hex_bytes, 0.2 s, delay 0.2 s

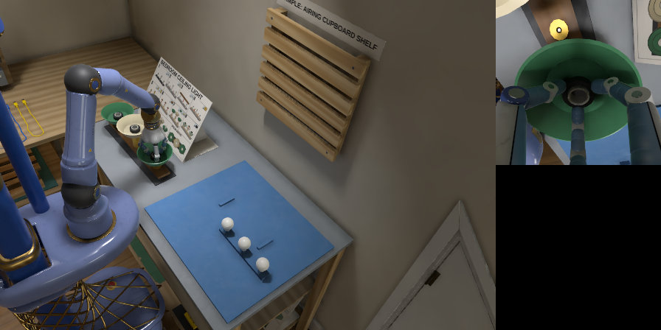R -283 1101 1148, 0 100 0, 99 0 -17, 37, tips 0 -27 145, 23 14 146, -24 13 146. Base. Camera 1200, 6 70 71, 100 -8 0

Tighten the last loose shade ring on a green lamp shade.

7FF7FB8048047F8DA3D768007E980C800800800800800800800800800
